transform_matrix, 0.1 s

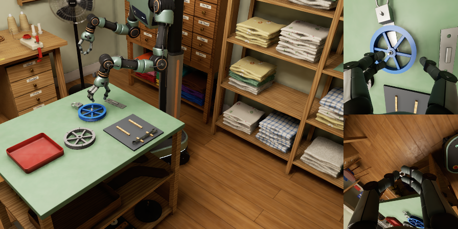R 441 -271 138, 37 -1 -93, -88 30 -36, 2, tips 0 -11 145, 12 9 147, -12 8 146. L 518 299 90, 27 -6 -96, -92 -30 -24, 73, tips 0 51 146, 12 -40 142, -12 -38 141. Base. Camera 923 1917 1087, -40 -73 -56, -89 46 4
right matrix: -0.278 -0.885 0.374 0.441 -0.955 0.296 -0.009 -0.271 -0.103 -0.359 -0.927 0.138; gripper: 0.002; thumb: 0.000 -0.011 0.145; index: 0.012 0.009 0.147; middle: -0.012 0.008 0.146
left matrix: 0.271 -0.924 0.270 0.518 -0.953 -0.297 -0.060 0.299 0.135 -0.241 -0.961 0.090; gripper: 0.073; thumb: 0.000 0.051 0.146; index: 0.012 -0.040 0.142; middle: -0.012 -0.038 0.141
base: 0.000 0.000 0.000

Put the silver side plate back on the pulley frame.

right matrix: -0.278 -0.885 0.374 0.442 -0.955 0.296 -0.008 -0.271 -0.103 -0.359 -0.927 0.138; gripper: 0.000; thumb: 0.000 -0.006 0.143; index: 0.012 0.006 0.146; middle: -0.012 0.003 0.144
left matrix: -0.100 -0.966 0.236 0.502 -0.995 0.092 -0.048 0.293 0.025 -0.240 -0.970 0.091; gripper: 0.055; thumb: 0.000 0.042 0.141; index: 0.012 -0.029 0.130; middle: -0.012 -0.028 0.130
